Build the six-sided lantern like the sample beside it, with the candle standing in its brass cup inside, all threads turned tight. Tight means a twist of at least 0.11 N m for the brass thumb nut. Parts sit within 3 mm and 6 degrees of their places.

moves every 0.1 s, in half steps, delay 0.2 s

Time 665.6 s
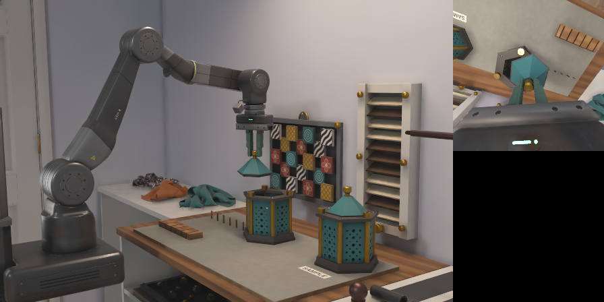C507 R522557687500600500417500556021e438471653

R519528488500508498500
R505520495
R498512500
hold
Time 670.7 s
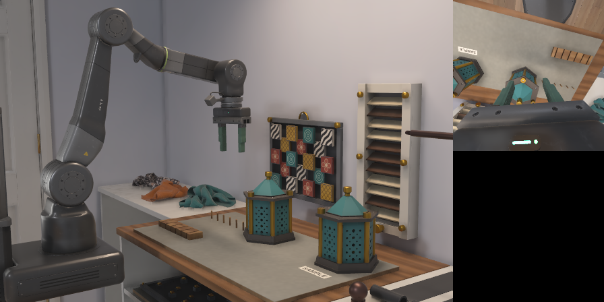C507 R502549667501600499423501564060e420460639

hold
hold
hold
hold
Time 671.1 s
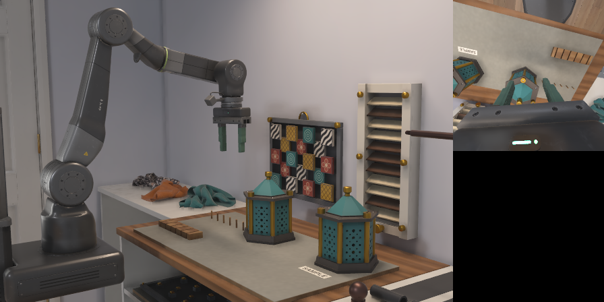C507 R502549667501600499423501564060e420460639

done
